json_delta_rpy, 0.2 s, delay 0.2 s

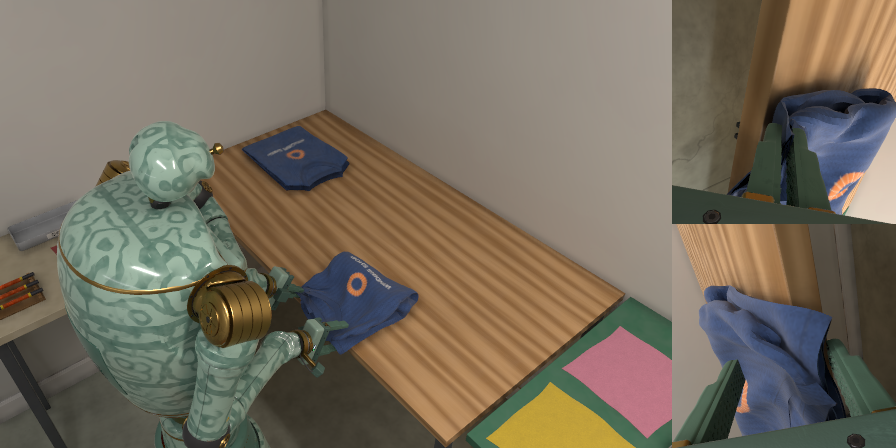R 386 -95 23, 88 -1 -47, -47 0 -89, 65. L 396 101 28, 76 0 -65, 65 1 76, 6. Base. Camera -234 -895 1245, 47 61 -64, 78 -62 -2

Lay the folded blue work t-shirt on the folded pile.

{"right": {"position": {"x": -0.5, "y": -0.1, "z": 5.8}, "grip": 0.46}}
